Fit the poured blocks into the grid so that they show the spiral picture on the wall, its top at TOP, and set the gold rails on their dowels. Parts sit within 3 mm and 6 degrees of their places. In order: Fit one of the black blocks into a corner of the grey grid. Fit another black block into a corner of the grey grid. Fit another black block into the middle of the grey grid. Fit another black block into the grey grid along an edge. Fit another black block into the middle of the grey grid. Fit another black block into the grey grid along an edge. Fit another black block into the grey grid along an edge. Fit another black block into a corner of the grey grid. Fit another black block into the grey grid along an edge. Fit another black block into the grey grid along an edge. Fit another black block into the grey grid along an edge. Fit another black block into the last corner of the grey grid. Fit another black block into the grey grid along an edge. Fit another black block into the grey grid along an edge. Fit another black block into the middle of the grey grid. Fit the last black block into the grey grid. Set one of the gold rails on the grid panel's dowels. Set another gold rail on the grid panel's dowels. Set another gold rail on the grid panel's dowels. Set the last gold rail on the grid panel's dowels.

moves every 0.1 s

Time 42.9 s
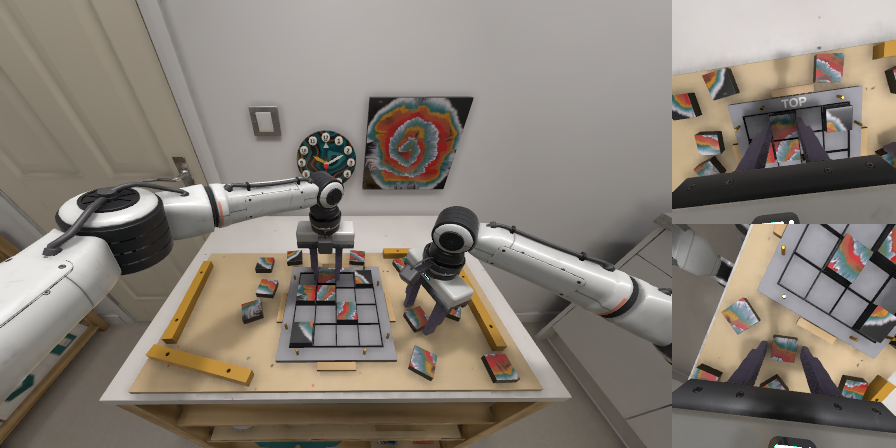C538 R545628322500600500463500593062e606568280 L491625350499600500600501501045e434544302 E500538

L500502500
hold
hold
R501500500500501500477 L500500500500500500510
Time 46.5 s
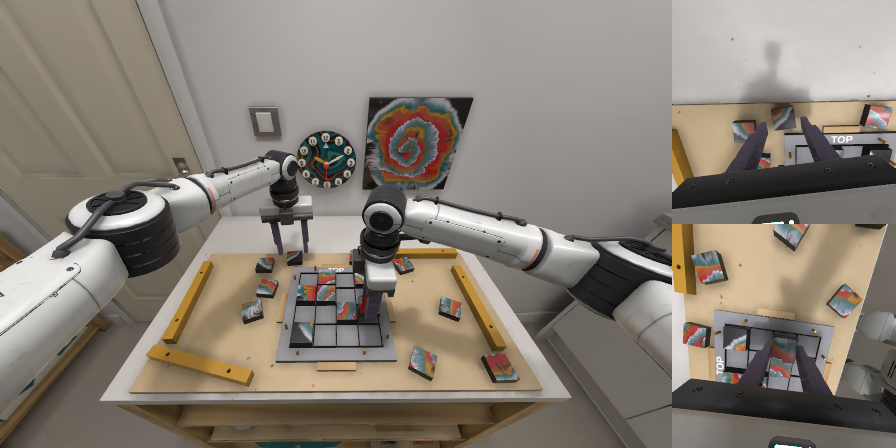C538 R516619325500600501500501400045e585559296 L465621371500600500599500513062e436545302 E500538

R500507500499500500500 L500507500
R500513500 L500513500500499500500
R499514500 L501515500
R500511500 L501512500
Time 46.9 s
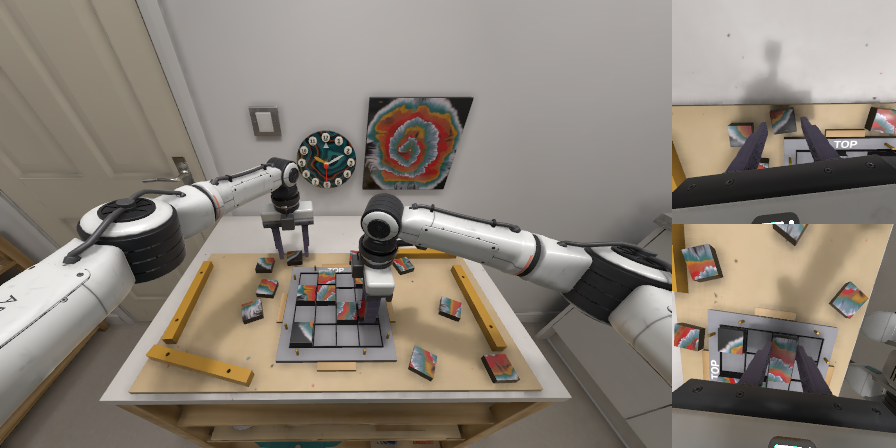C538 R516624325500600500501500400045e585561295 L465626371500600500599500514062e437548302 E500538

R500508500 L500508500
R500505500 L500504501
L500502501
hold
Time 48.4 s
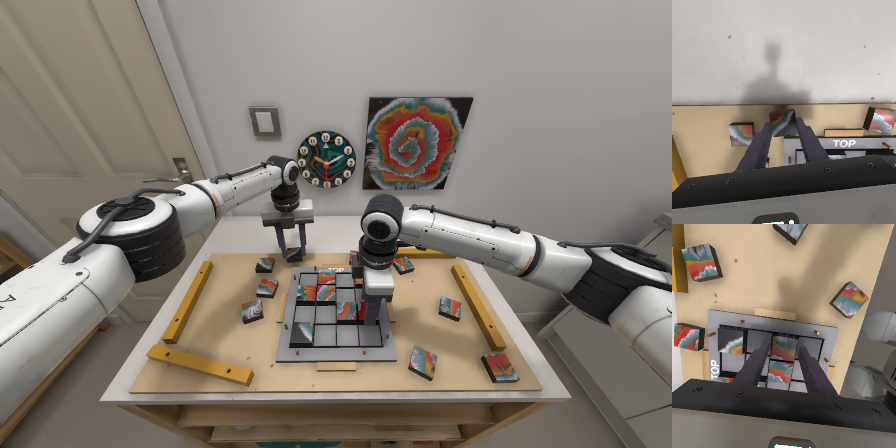C538 R516623325500600500501500400055e585561295 L465623371500600500599500515045e437547302 E500538

R503484503500499500497 L501472498500493499500
R506488508500498500500 L502479495500483500500
R509494513500497500500 L504490493499472500500
R512498516500496500500e502497500 L505497491500463500500e491493500
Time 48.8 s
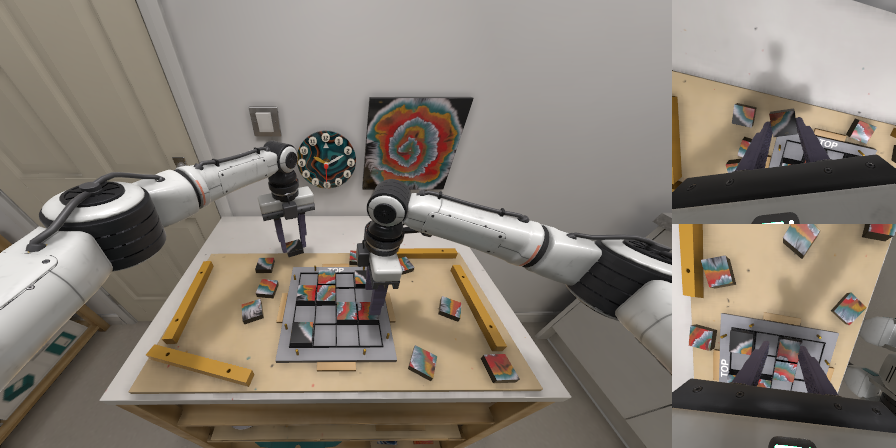C538 R519619329500600500504500400052e586558296 L466616369500600500589500545045e432543302 E500538

R514500519500495500500e505495499 L506499489500457500500e491492499
R515500520500495500500 L507500489500454500500e491496499
R516500521501495500500 L507500489499453500500e493498498
R516500521501495500500 L507500489499453500500e494496498
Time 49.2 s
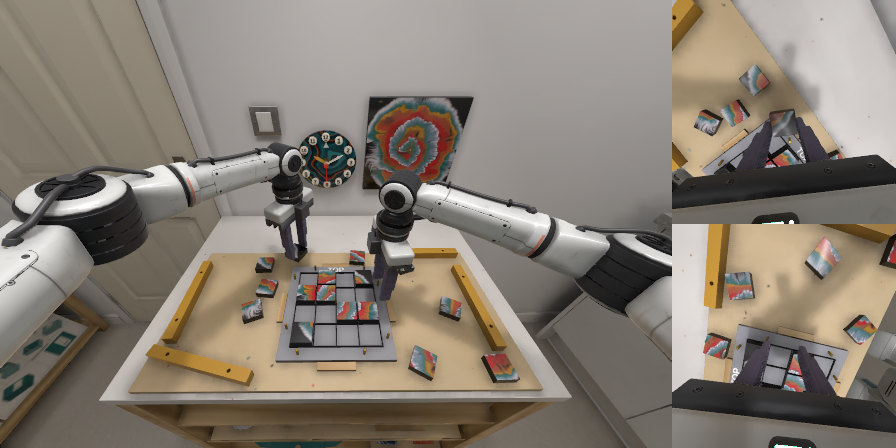C538 R525619338500600500512500401052e587556296 L470615364500600500540500592045e428540302 E500538

R516500520500495500500 L506500489500453500500e493496499
R515500520500495500500 L507501488500453500500e494496499
R514500521501495500500 L507500488499453499500e494496499
R515500521501495500500 L507499489499453500500e496495498
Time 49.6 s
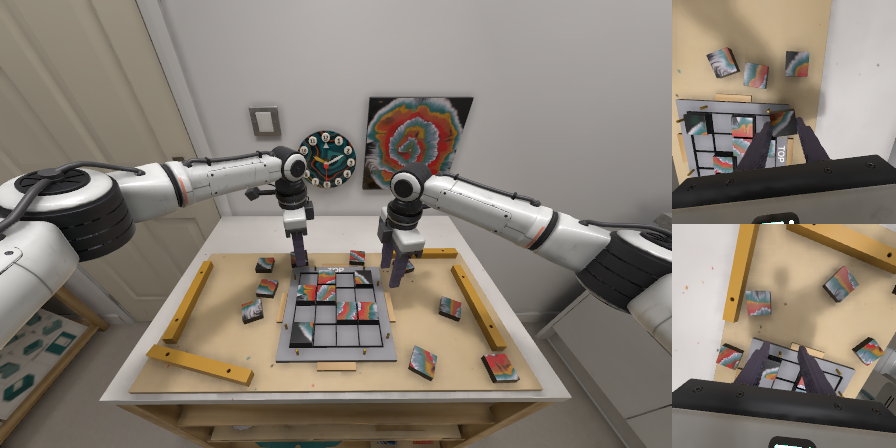C538 R532619347499600500520500402052e587555296 L472616359500600500471500596045e425538301 E500538

R516500520500495499500 L506500489500453500500e496494499
R516500520500495499500 L507501489500454500500
R515500520501495500500 L507500489500453500500
R515502520501495500500 L507501489499453500500
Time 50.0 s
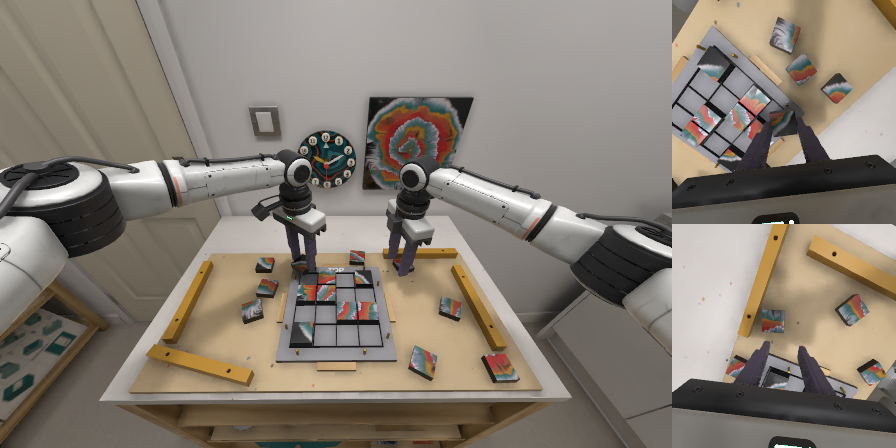C538 R539619356500600500527500404052e586554297 L476616354500600500416500554045e424536301 E500538

R515503520501495500500 L506502490499455500500e499496499
R512504517500495500500 L505505491500462500500e498497499
R509505514500497500500 L505506493500470500500e499498499
R506505509501498500500 L503506495500480499500
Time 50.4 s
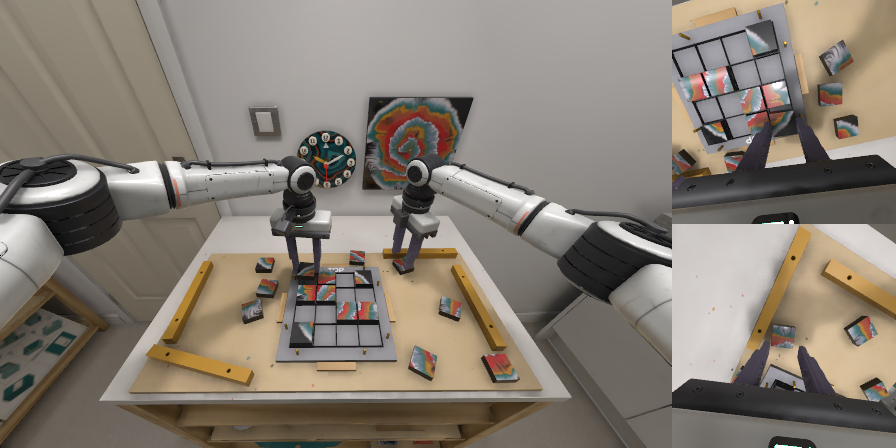C538 R544621363500600499533500406052e582553298 L478618351500600500400500505045e423535301 E500538

R503504504 L501504498500490499500
L500502499
hold
R501500500
R501500500
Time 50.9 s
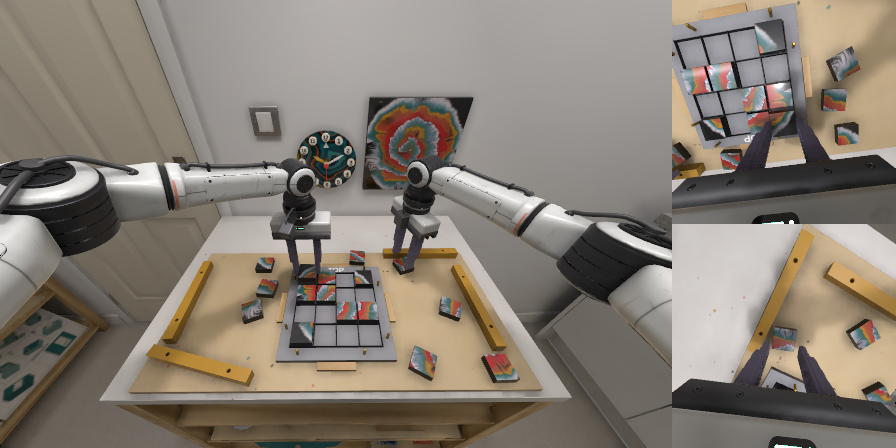C538 R544621363500600500533500406052e582554298 L478619350501600500400501500045e423536301 E500538

R500501500 L500501500
R499507500 L500505500500499501500
R498514500 L500510500
R499516500 L500511500
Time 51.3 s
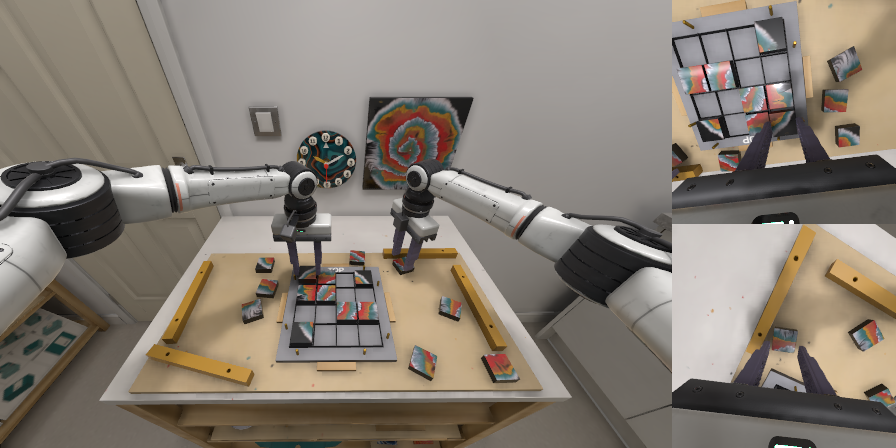C538 R544624363500600500533500406052e582555298 L478621350500600500400500499045e424537301 E500538

R499513500 L500509500
R499508500 L500506500
R500505500 L500504500
R500503500
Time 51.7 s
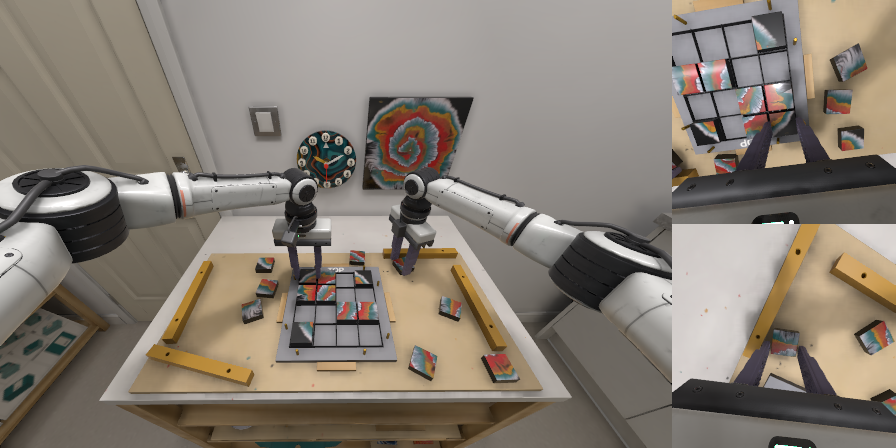C538 R544628363500600500533500406052e581557298 L478624350500600500400500499045e424538301 E500538

hold
hold
hold
R500500500500501500487 L500500500500500500510
hold
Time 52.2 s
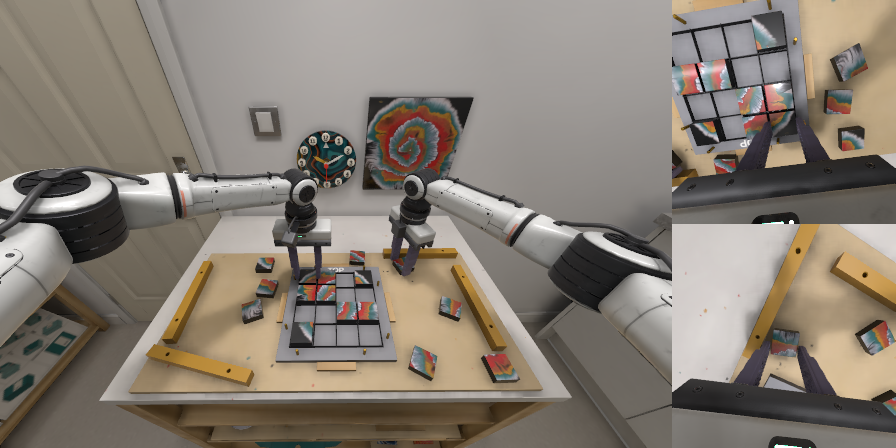C538 R544629363500600500533500406052e581557298 L478624350500600500400500499045e424538301 E500538

hold
hold
hold
hold
R500495500500499500492 L500498500
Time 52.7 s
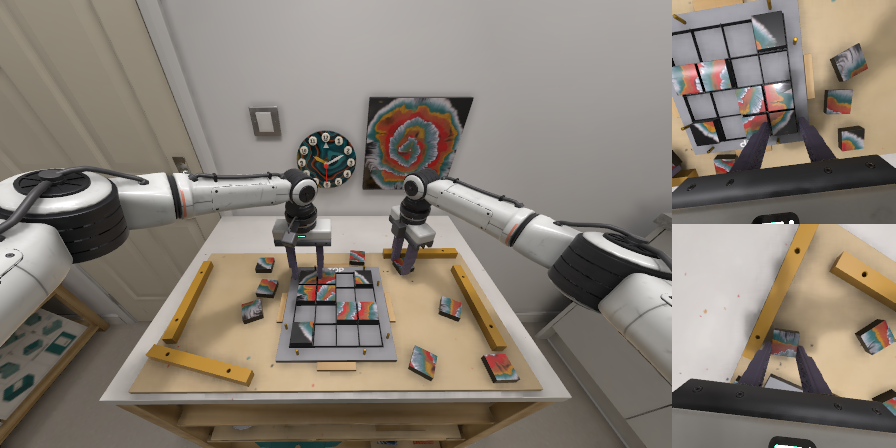C538 R544629363500600500533500405045e581557298 L478624350500600500400500499055e424538301 E500538

R500487500 L500495500
R500479499500501500500 L500491500500501500500
R497473496500504500500 L498488498500502500500
R491474490499511500500 L493489495500507500503
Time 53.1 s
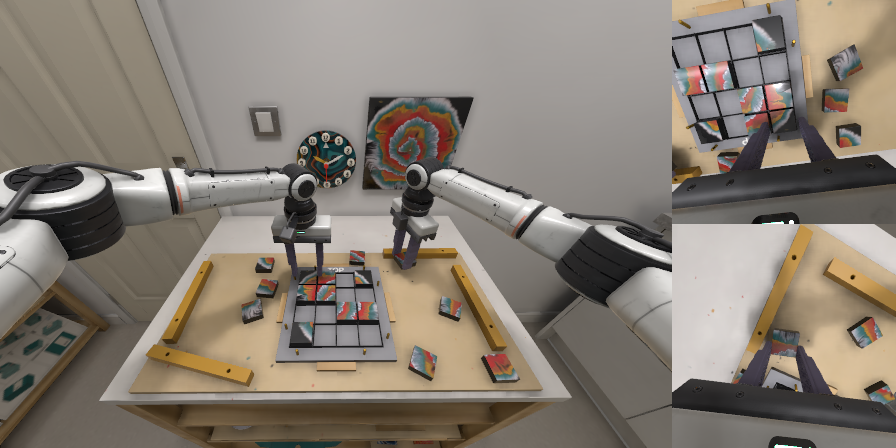C538 R543621362500600501531501405045e582554298 L477620350500600500400500500055e423537301 E500538

R484484481499521500500e506494499 L487493491500514500500
R477494473500532499500e508499497 L481497487500520500500
R471498466500540500500 L476499483500525500500
R467500461499544500500 L474500481500528500500e469494489
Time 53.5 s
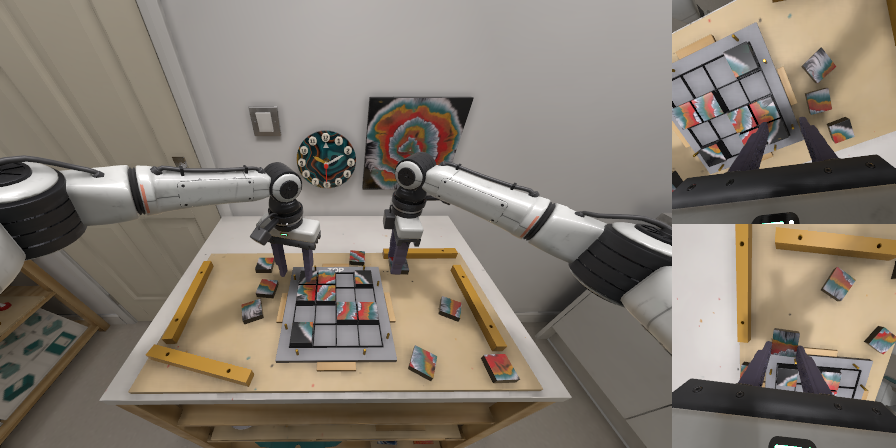C538 R534616351500600501487501401045e585554297 L470619344500600501404500529058e413535298 E500538

R466500460499545501500 L473500481499528500500
R466501460499546501500 L473500481499528500500
R466500461499546500500 L473500481499529500500
R465501461499546500500e488509502 L473501481500529500500
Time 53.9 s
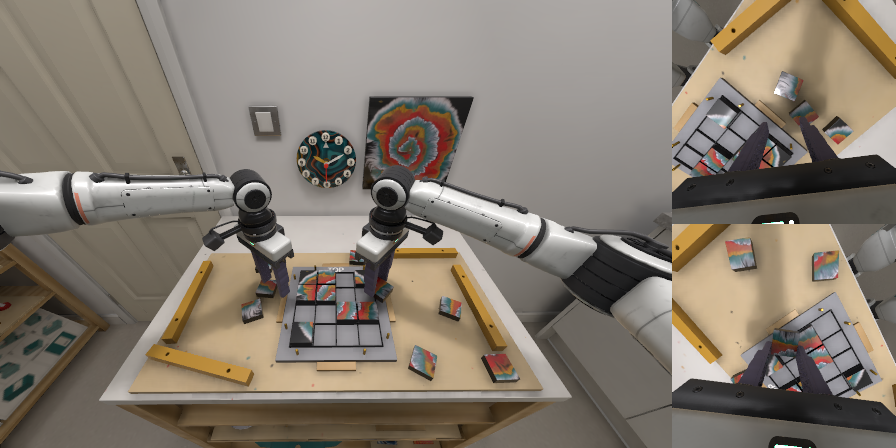C538 R519616334500600501427501431045e583558297 L458618336500600500425500566058e399534292 E500538

R466503461499546500500 L473503481500528500500
R470505464499542501500 L476504483499526501500
R474505471500535501500 L480505485499522501500
R482506479499525500500 L486505490500515500500
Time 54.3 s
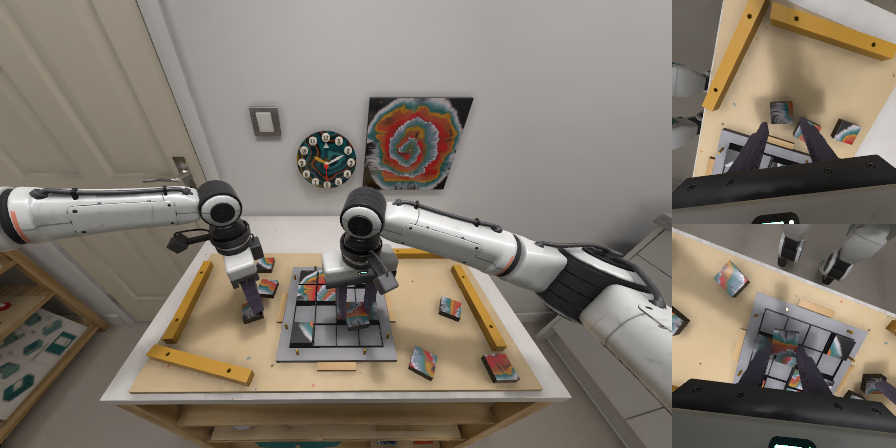C538 R507618320500600500402500480045e577563297 L449620329500600500453500588058e389535285 E500538

R490505488499514500500 L492505494500508500500
R496503495500506500500 L497503498500504500500
R499501499500502501500 Le502496501
L500500500
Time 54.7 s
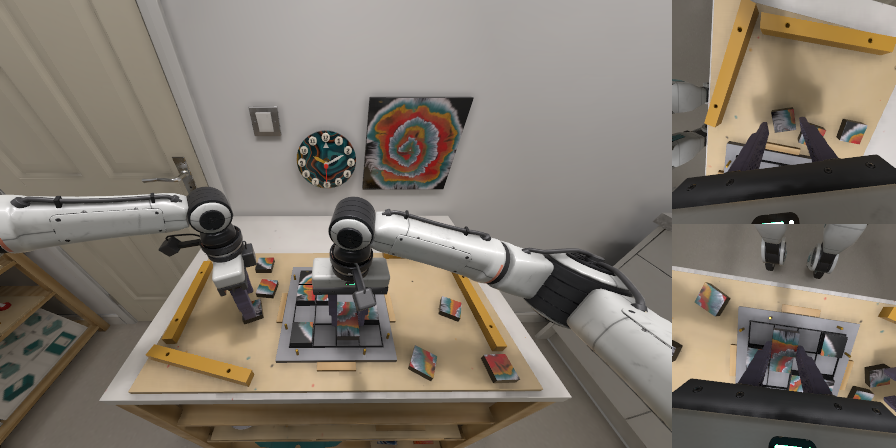C538 R503619315500600500400500499045e575565297 L446621327501600501464500593058e387535283 E500538

R501500501500500500500
hold
R500500500
R500501500 L500501500
R500506500 L500507500
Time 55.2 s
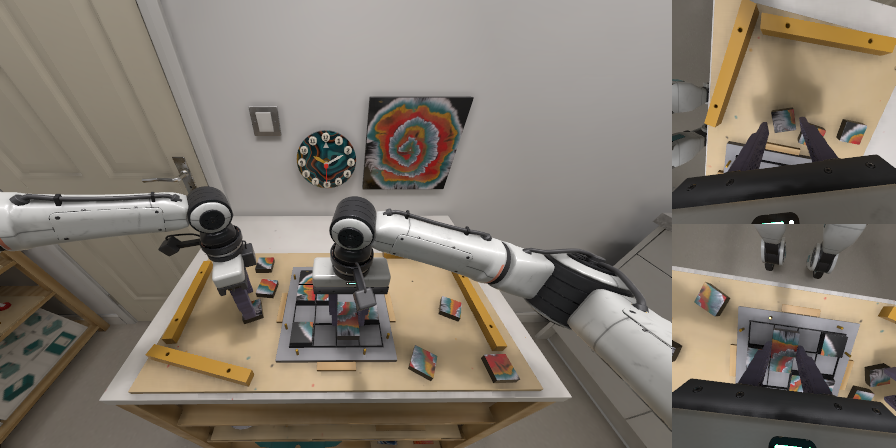C538 R503619315500600500400500499045e575565297 L445621327500600501464500593058e387534283 E500538

R500512500 L501514500500499500500
R500513500 L501516501
R500512499 L500513501
R500508500 L499509500
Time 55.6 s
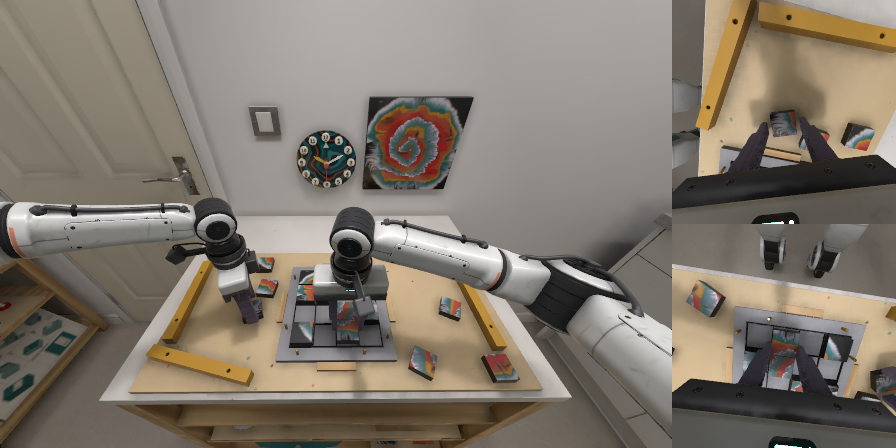C538 R503625315500600500400500499045e575568296 L446627327500600500463500593058e388537284 E500538

R500504500 L500505500
R500502500 L500503500
hold
hold
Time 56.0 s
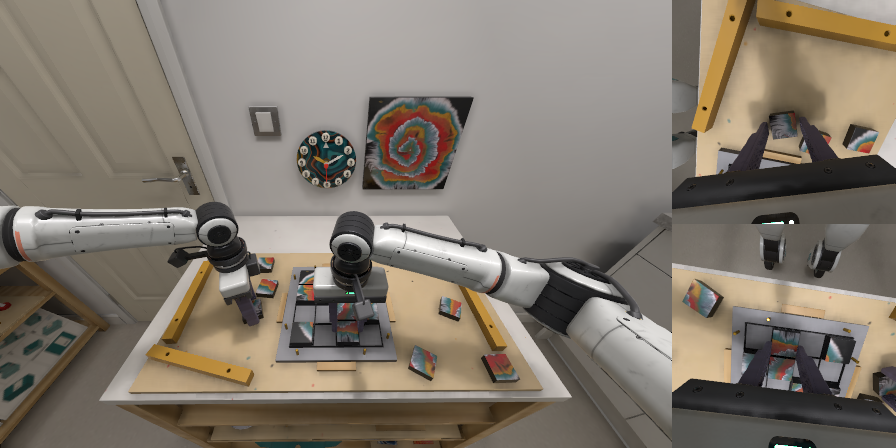C538 R503626315500600500400500499045e575568296 L446629327500600501463500593058e388538285 E500538

hold
R500500500500500500510 L500500500500500500481
hold
hold
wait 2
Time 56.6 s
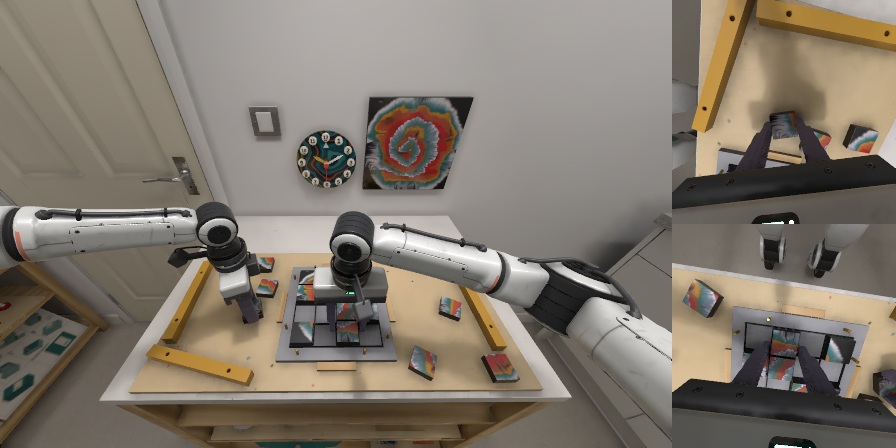C538 R503626315500600500400500499055e575568296 L446629327500600501463500593045e388538285 E500538

hold
R500497500 L500495499499500501492
R500493500 L500487499
R502488500 L501479500500501500500
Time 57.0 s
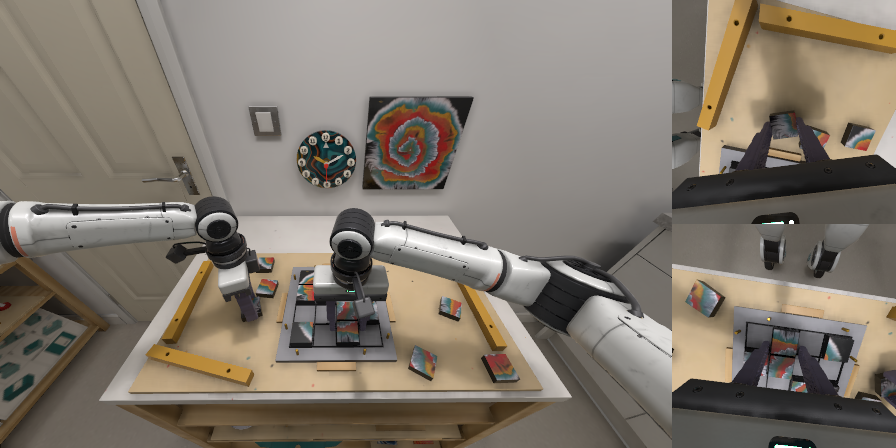C538 R503624315500600500400500499055e575568296 L446625327500600500463500593045e388537285 E500538

R505483501500501500500 L502472500500504500500
R513485503500503500507 L507474500500511500500
R525491505500505500500e522492496 L513485499500522500500
R538497508500508500500 L519494498499532500500e511495508
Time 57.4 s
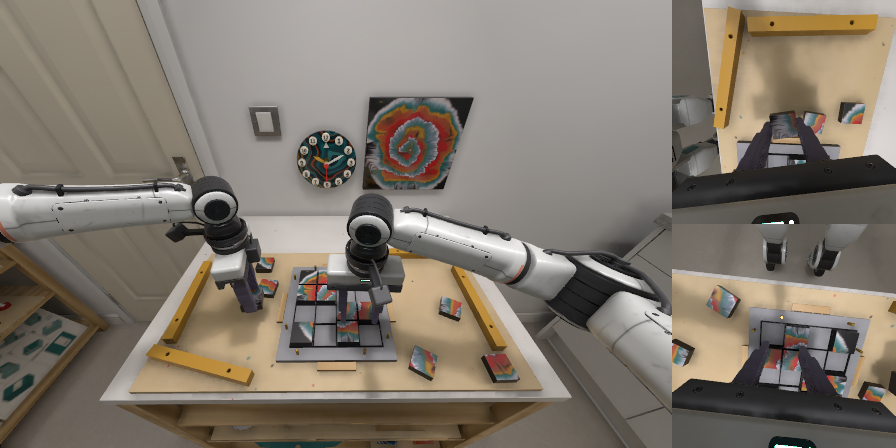C538 R511618317500600500400500505062e580565296 L450616327500600500486500599045e389533285 E500538

R547499510500510500500 L524498498500540500500e515498511
R552500511499510500500 L527500498500545500500e517500512
R554500511499510500500 L527501498500546500500e518501512
R554501511500511499500 L527500498500546499500e518500511
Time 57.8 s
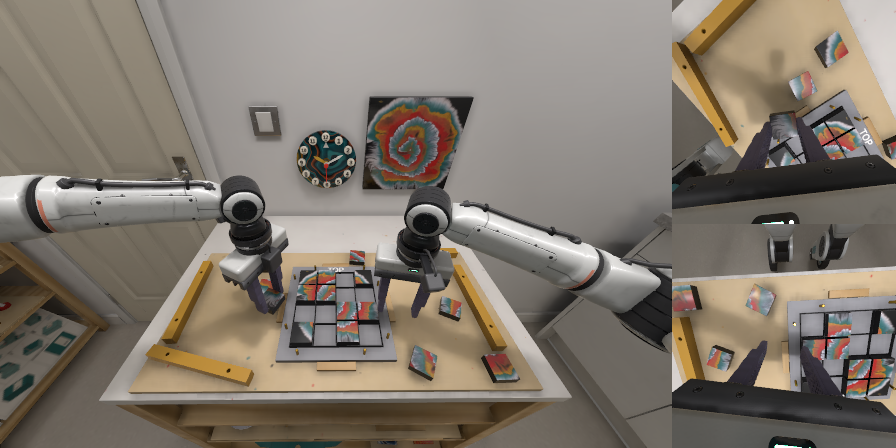C538 R534618322499600500402499521062e598563288 L461616326499600500551501586045e396532290 E500538

R553500511500511499500 L527500497500547499500
R553500511500511500500 L527501497500547499500
R553502511500511500500 L526502498500546500500
R548504510500510499500 L524504498500541500500e519502509
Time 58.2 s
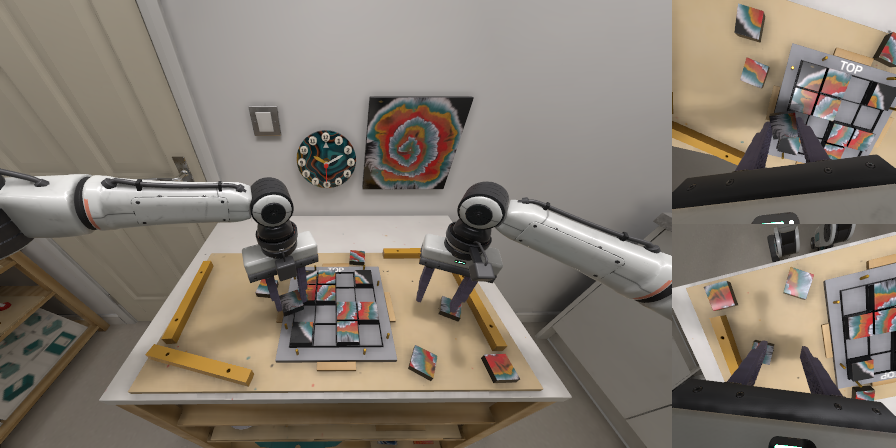C538 R554619326499600500406499535062e611561278 L471616325500600500591500541045e404534295 E500538

R540505509500508499500 L520506498500535500500
R528505506500506500500 L514506499500525499500
R516505503 L508505499500514499500
R506503501500501499500 L503503500500506500500
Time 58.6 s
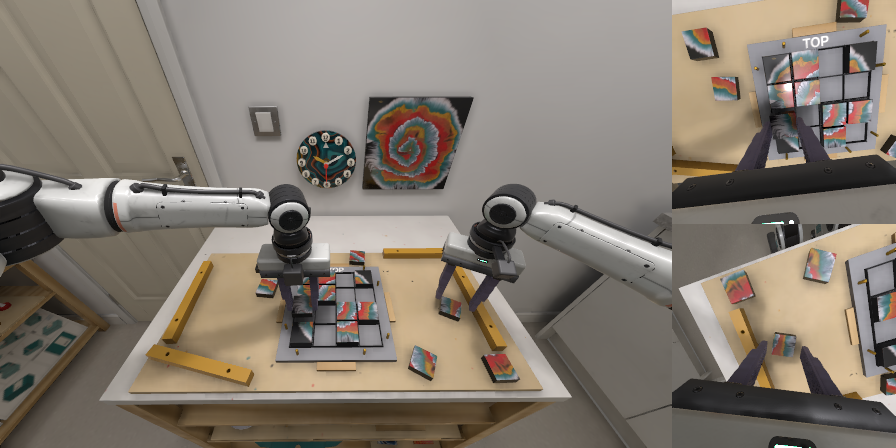C538 R568621329499600500410500543062e616560272 L478619324500600500600500502045e410536297 E500538

R502501501
hold
hold
hold
R499507500 L500506500
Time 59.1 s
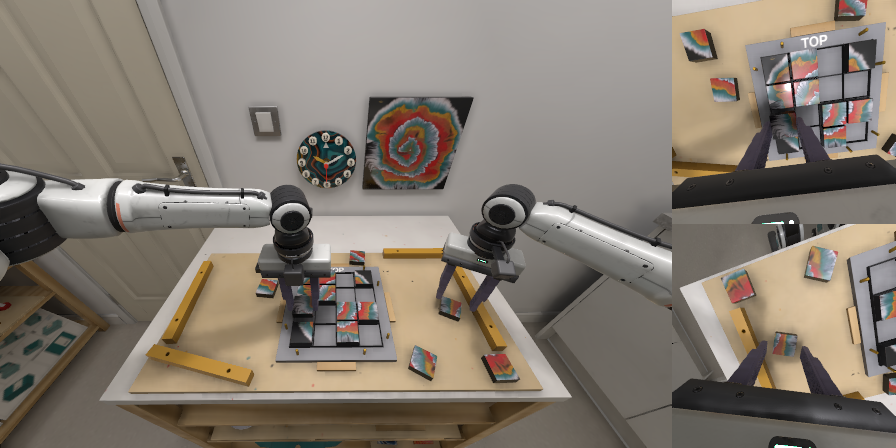C538 R568621329500600500410500544062e616560273 L478620324500600500600500501045e410536297 E500538

R499514500500501500500 L501512500
R499516500 L501514500
R500513500 L500511500
R500509500 L500508500
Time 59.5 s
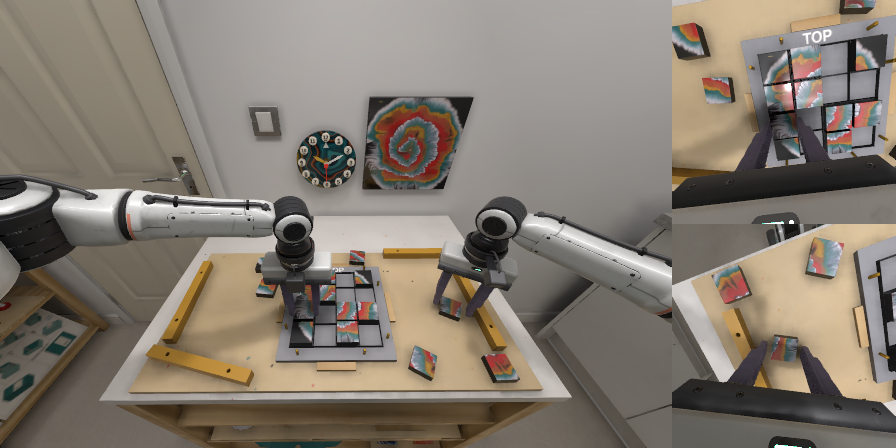C538 R568628329500600500410500544062e616563272 L478625324500600499600500501045e411539298 E500538

R499505500 L500504500
R499503500
R500501500 L500500500
hold
hold
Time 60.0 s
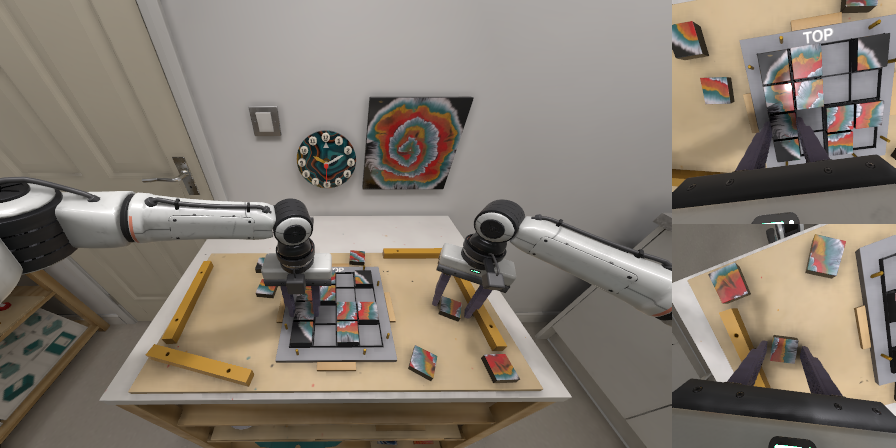C538 R568629329500600500410500544062e616563272 L478626324500600500600500501045e411539298 E500538

R500500500500500500477 L500500500500501500510
hold
hold
hold
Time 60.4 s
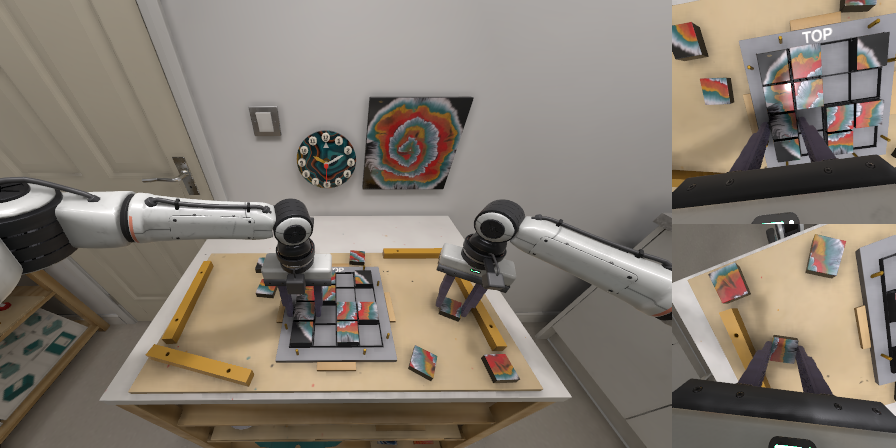C538 R568629329500600500410500544045e616563272 L478626324500600500600500500055e411539298 E500538

hold
hold
R500495500500500500492 L500498500
R500487500 L500493500
R498479500501499500500 L499487501501498500500
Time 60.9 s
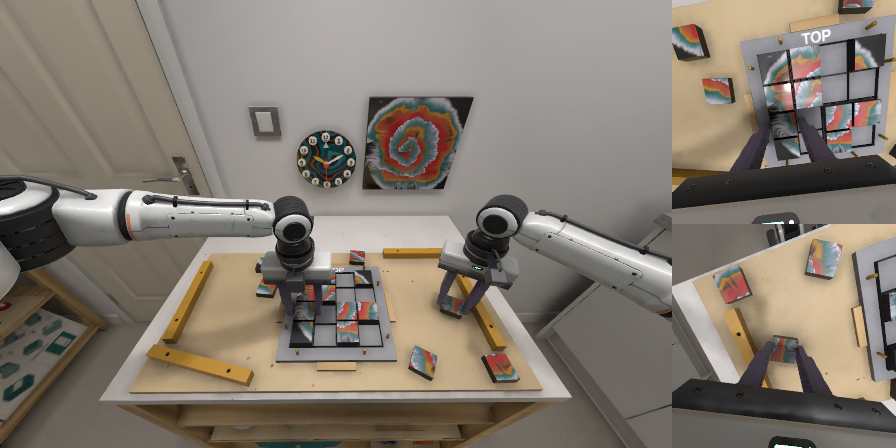C538 R567625329500600500410500544045e616562272 L478624324500600500600500501055e411539298 E500538

R494472499500496500500e501488504 L498483503501496500500
R485475496499488500500 L493486508500490500507
R470485494500477500500 L486492516499482500500e494492497
R455494491500466500500 L480496524500474500500
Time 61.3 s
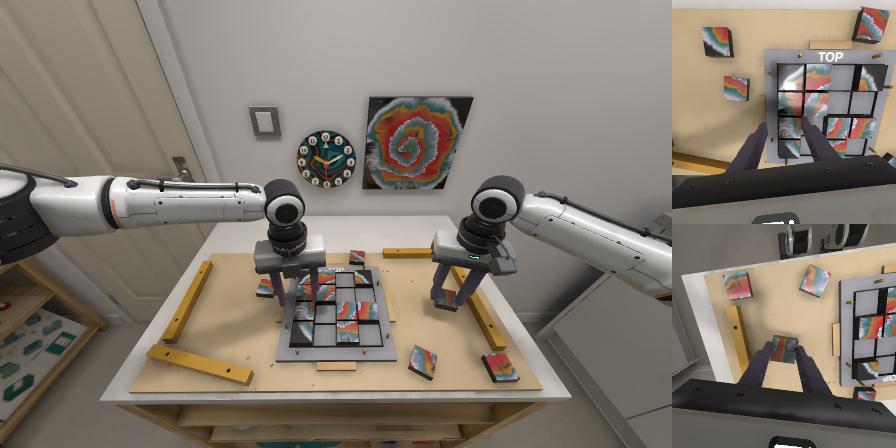C538 R558616327500600500402500520045e614559276 L474618329500600500598500521062e409535297 E500538

R444498488500458500500 L475499530500468500500
R438500486500453500500 L472500532500464500500
R436500486500452500500 L472500533500463500500
R437500486499452501500 L472500533501463500500
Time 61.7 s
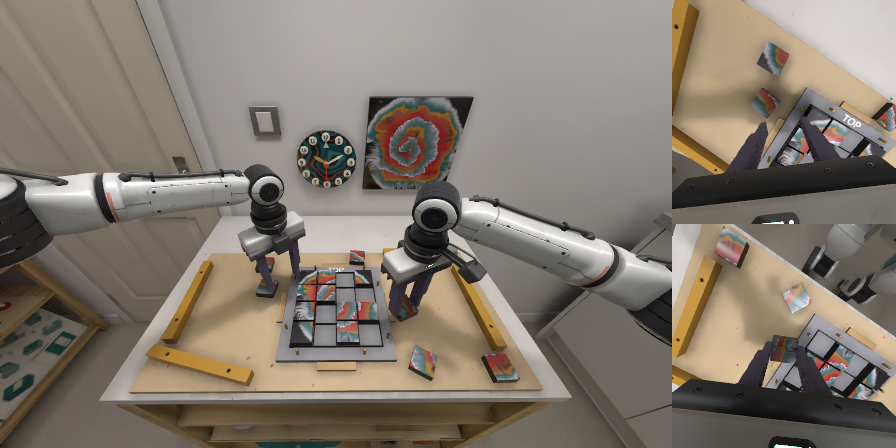C538 R534616322501600500408501460045e600561287 L464618342500600499577500563062e406536296 E500538

R437500486500451501500e455498526 L471501534501463500500e500500501
R436501486500451501500e453496523 L471501534501463500500
R437502486500452501500 L473501533500463501500
R443504487500457501500 L475504530500467501500
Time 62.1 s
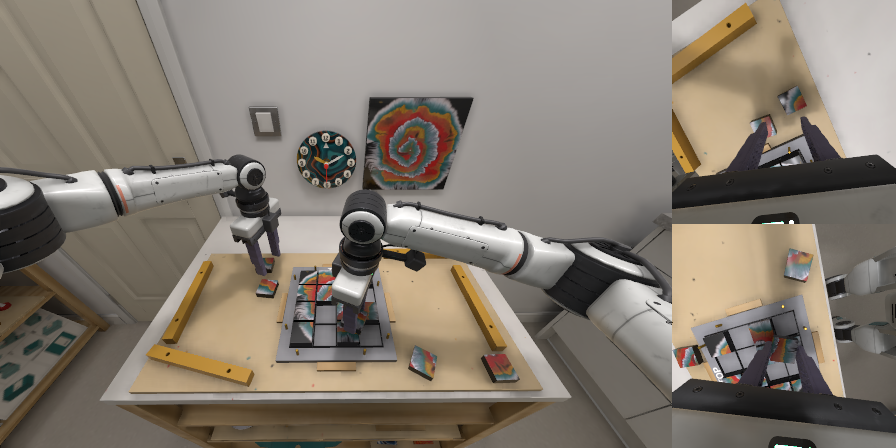C538 R504617315500600499467500406045e579560298 L450619358500600499525501597062e408538296 E500538

R452506490501464501500 L479505525501472500500
R466505493501474501500 L485505518501480500500
R482504496500485500500 L492504510501489501500
R493503499500494500500 L497503504501496501500
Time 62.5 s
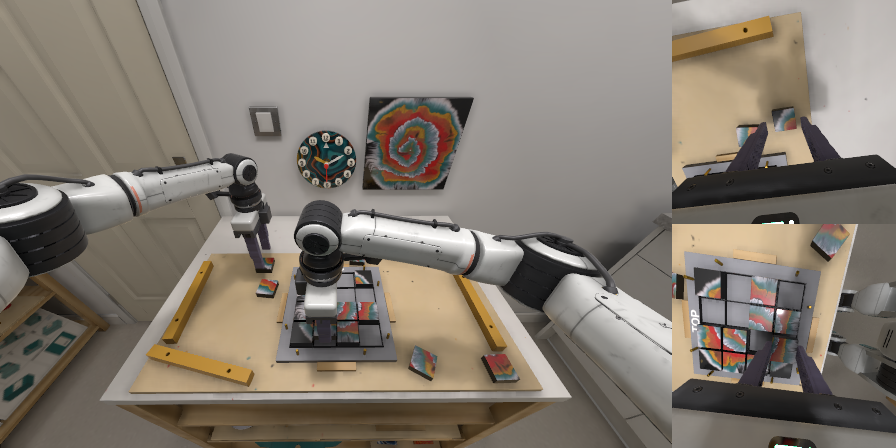C538 R491619312500600500500500400045e565560300 L444621364500600500499500600062e411541298 E500538

hold
hold
hold
R500506500 L500506500500499500500
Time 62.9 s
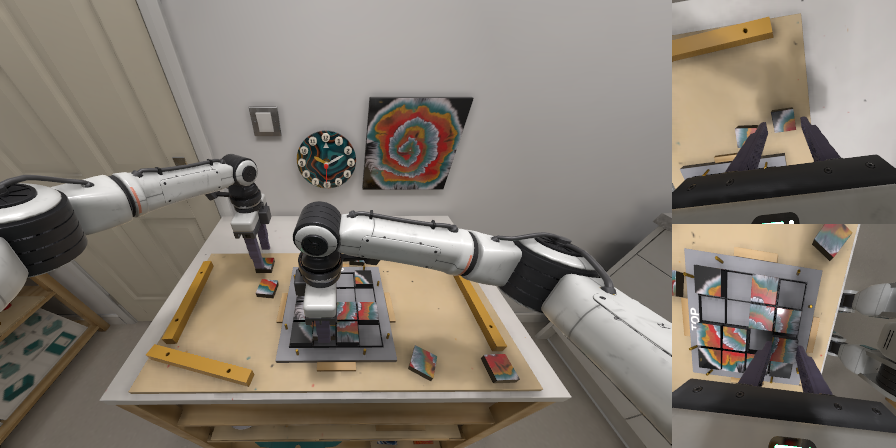C538 R491620312500600500501500400045e564561300 L444622365500600500499500600062e411541298 E500538

R500512500 L500513500500498500500
R500514500 L501515500
R500511500 L501512500500499500500
R500508500 L500508500
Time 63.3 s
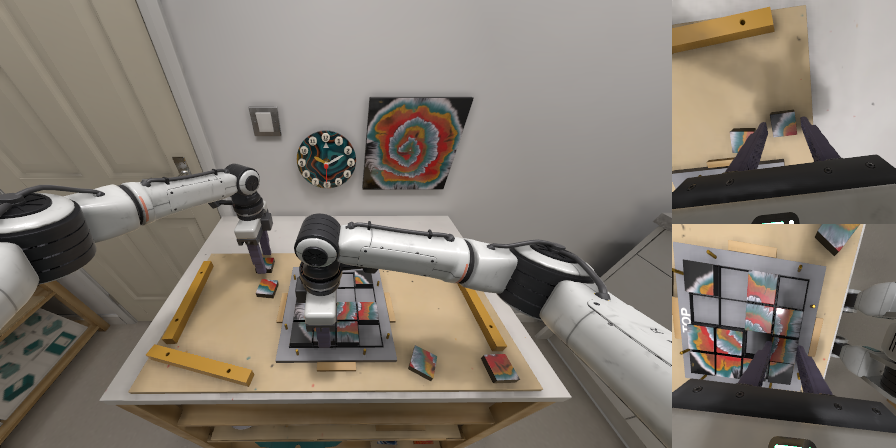C538 R491625312500600500500500400045e564563300 L444627364500600500496500600062e412544298 E500538

R500505500 L500504500
hold
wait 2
R500500500500500500510 L500500500500500500477
hold
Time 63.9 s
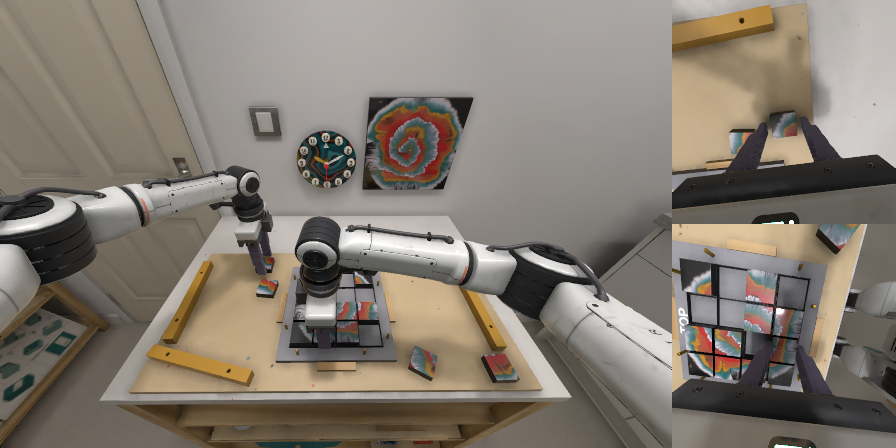C538 R491626312500600500500500400045e565564299 L444628364500600500496500600062e412545298 E500538

hold
hold
hold
hold
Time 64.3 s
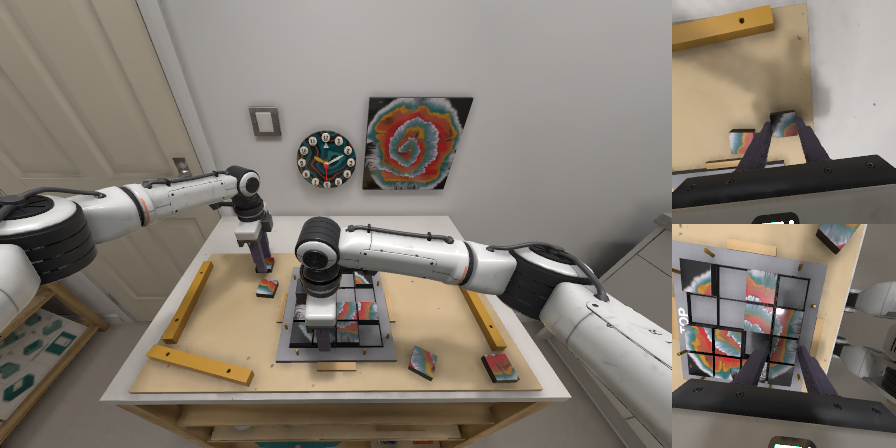C538 R491626312500600500500500400055e565564299 L444628364500600500496500600045e412545298 E500538

hold
L500500500500500500492
R500497500 L500496500
R500493500 L500488500
R502488500e500497501 L501478499500499500500e498486500
R505484499e506491502 L504472497500497500500e497482500
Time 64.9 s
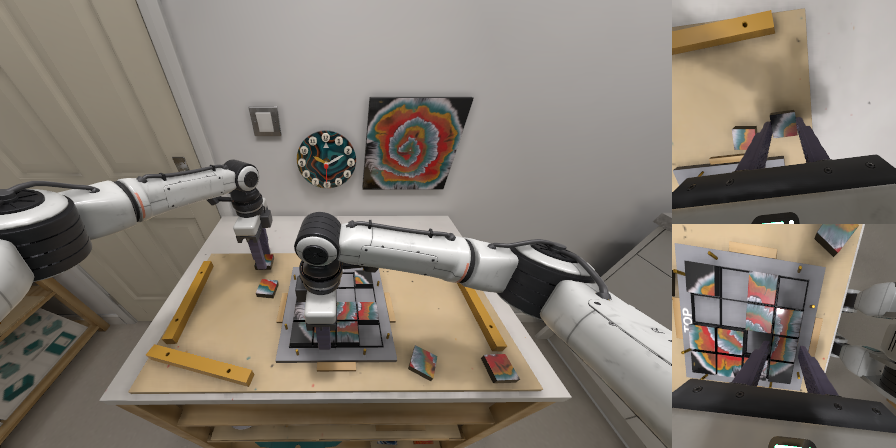C538 R491623312500600500500500400055e565563300 L444623364500600501496499600045e411541298 E500538

R515485497500500500507 L512475490499492500500e497484498
R529491494 L524485482499485500500e498487498
R543497492 L536494474499479500500
R553500490500499500500 L545498468500474500500
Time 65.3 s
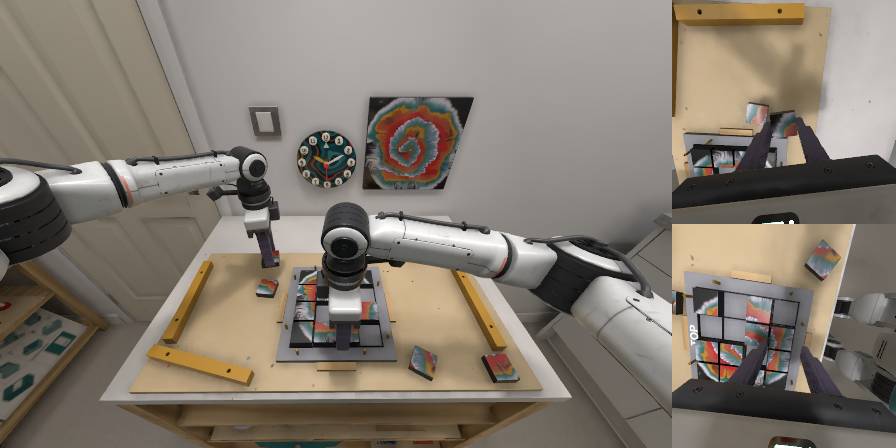C538 R503618310500600501500501400062e577560298 L454615357500600500475500597045e411535297 E500538

R559500489 L549500464500470500500
R561500488499499500500 L550499463500468499500e512492503
R561501488 L550500463499468499500e518490504
R560500489 L550500463499468500500
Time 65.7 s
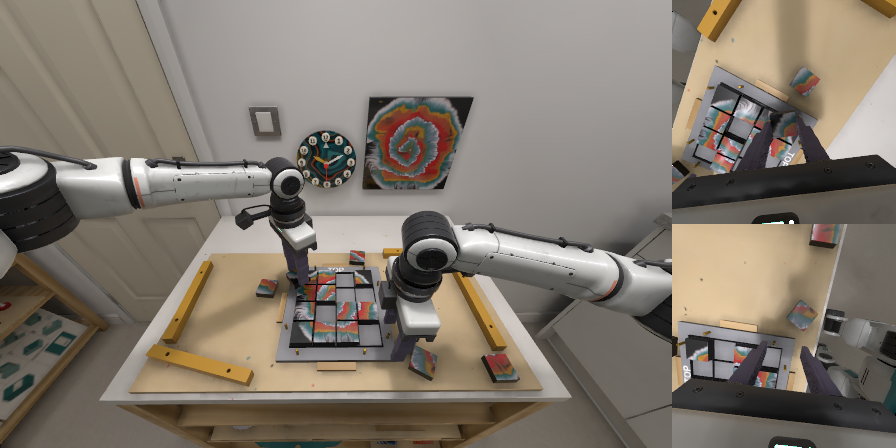C538 R529619305499600500502501400062e602560286 L476615341500600501435499576045e416532299 E500538

R560500489 L550500463499468500500
R561501488499499499500 L550500463500468499500
R561501488 L550501464500469499500e534495504
R560502489 L550502464500469499500e537493502
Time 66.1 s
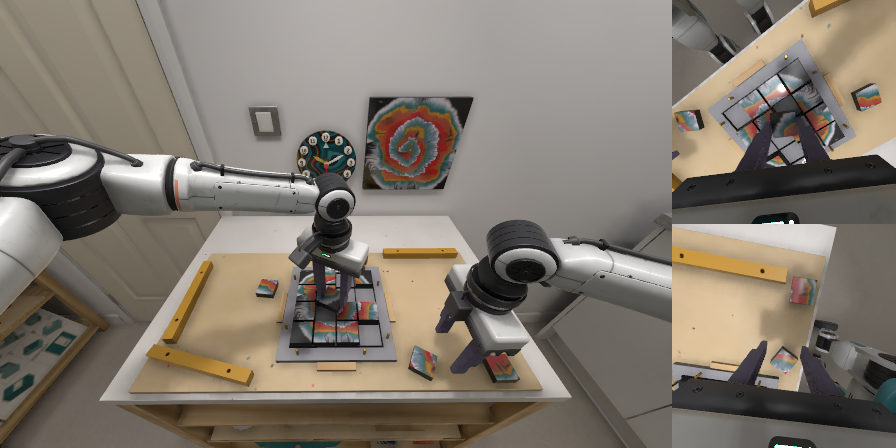C538 R556619300499600500503500400062e623555266 L498616325500600500407500538045e429529301 E500538

R554504490 L545504467500471500500
R545505492 L537505472500476500500
R532505494500499500500 L526506481499483499500
R518504497 L514505490499490499500
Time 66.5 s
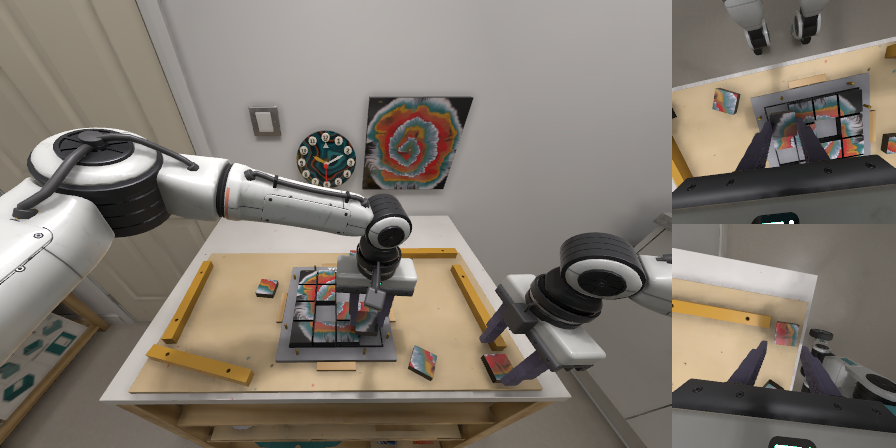C538 R575621297499600500504500400062e632549247 L514618313499600500400499503045e443529301 E500538

R508503499500500499500 L506503496
hold
hold
hold
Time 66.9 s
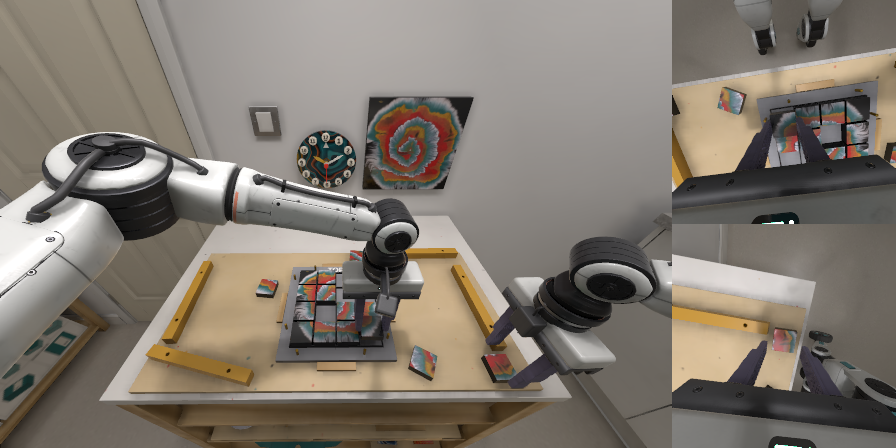C538 R577621296500600500504500400062e632549245 L516618312500600500400500500045e445529301 E500538

R500507500 L500505500
R500514500 L500510500500499500500
R500515500 L500512501
R500513500 L500510501
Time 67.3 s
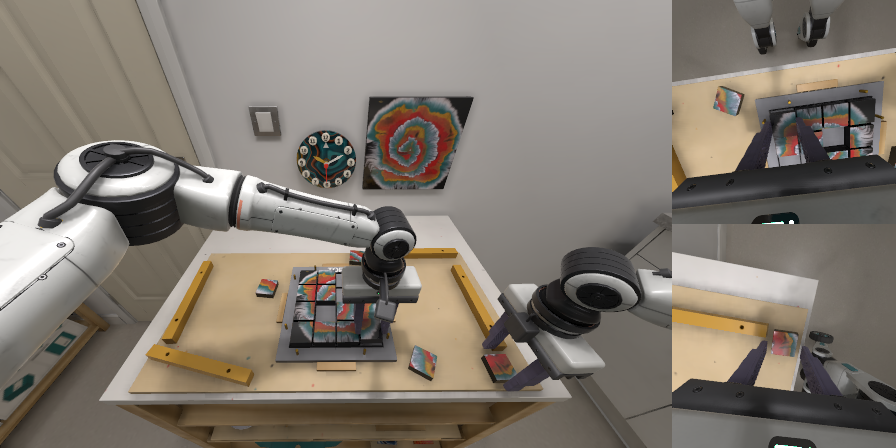C538 R577627296500600500504500400062e632550245 L516622312500600499400500499045e445532301 E500538

R499509500 L500507500
R499505500 L500504500
R500502500
R500501500
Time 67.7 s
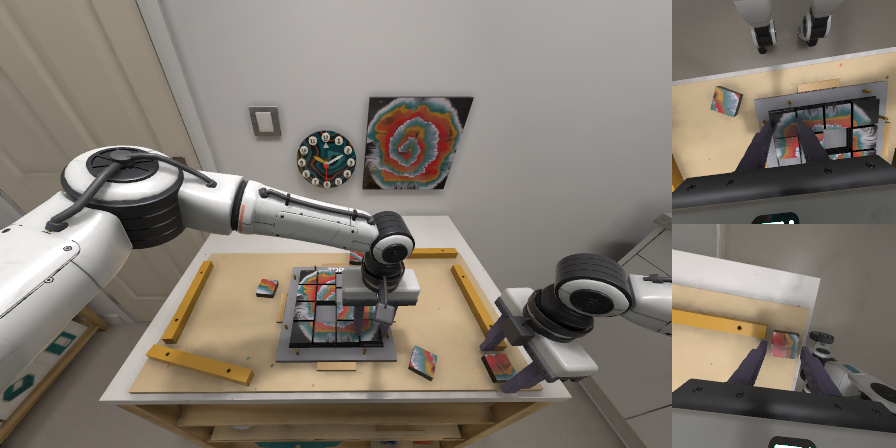C538 R577629296500600500504500400062e632551246 L516624313500600500400500499045e445533301 E500538

hold
hold
R500500500500500500477 L500500500501500500510
hold
L500500500500500500500
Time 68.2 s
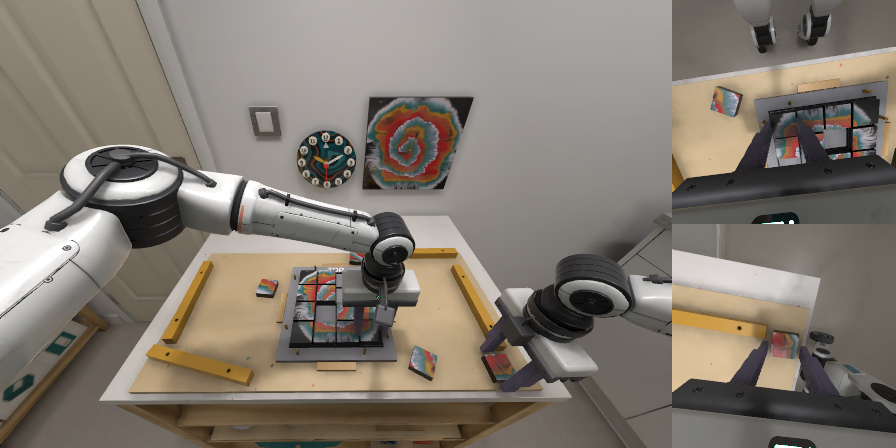C538 R577629296500600500504500400047e632551246 L516624312500600500400500499045e445533301 E500538

hold
hold
hold
R500498500500500500492 L500499500
